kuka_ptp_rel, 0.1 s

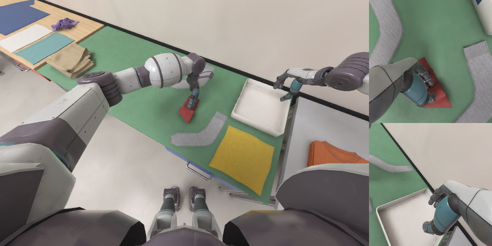R joints 22 94 -31 122 56 -42 47, 535 -480 1026, 1 0 -100, 100 1 1, 55, tips 21 20 153, 30 96 155, 6 96 154. L joints 73 16 -84 76 74 -93 40, 574 -40 849, -74 27 -62, -58 21 79, 22, tips 21 -37 153, 30 -79 155, 6 -80 155. Torso joints 554. Base. Head 0 63. Camera 111 0 1514, 45 0 -89, 0 -100 0

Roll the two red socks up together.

R: PTP_REL {A1 -0.02, A2 -0.04, A3 0.00, A4 -0.09, A5 0.07, A6 0.04, A7 -0.10}
R: GRIP(55.8)
L: PTP_REL {A1 0.52, A2 -0.81, A3 0.28, A4 -1.57, A5 0.23, A6 -0.33, A7 -0.82}
L: GRIP(27.3)
L: SET_thumb({thumb_x 0.0, thumb_y 3.8, thumb_z 0.0})
L: SET_index({index_x 0.0, index_y -3.9, index_z 0.0})
L: SET_middle({middle_x 0.1, middle_y -2.7, middle_z 0.0})
